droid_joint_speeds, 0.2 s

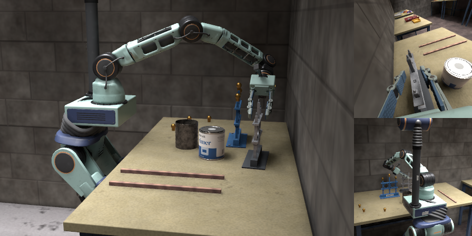R joints -8 61 15 61 118 -93 129, 633 -62 177, -8 -83 -56, -100 9 1, 48. Torso joints 291. Base. Camera 611 -1696 533, -17 96 -23, 98 17 0

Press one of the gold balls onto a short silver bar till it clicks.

[0.00, 0.00, 0.00, 0.00, 0.00, 0.00, 0.00, 0.65, 0.000, 0.000, 0.000, 0.00]
